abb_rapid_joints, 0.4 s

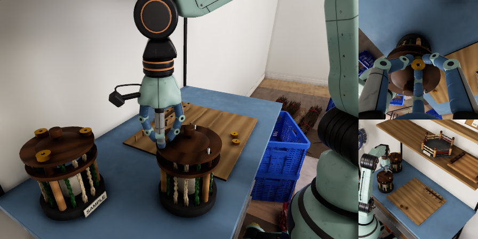R joints -33 2 104 -7 64 94, 346 218 991, 0 0 -100, 53 -85 0, 20, tips 0 -18 146, 15 8 146, -16 10 146. Torso joints 154. Base. Camera 103 558 1258, 44 -77 -47, -87 -50 0
MoveAbsJ [-33.4,2.1,104.1,-6.7,64.5,94.1], vmax, fine, tool0;
g_MoveTo 20.1;
Set_thumb [0.0,-18.1,145.9];
Set_index [15.5,7.9,146.0];
Set_middle [-16.0,9.7,146.0];
Set_torso [154.3];
Set_base [0.0,0.0,0.0];

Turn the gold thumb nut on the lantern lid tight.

MoveAbsJ [-33.5,1.8,104.3,-6.8,64.4,149.2], vmax, fine, tool0;
g_MoveTo 5.4;
Set_thumb [0.0,-8.1,141.4];
Set_index [0.5,2.9,138.5];
Set_middle [-3.5,0.4,139.0];
Set_base [-0.1,0.0,0.0];
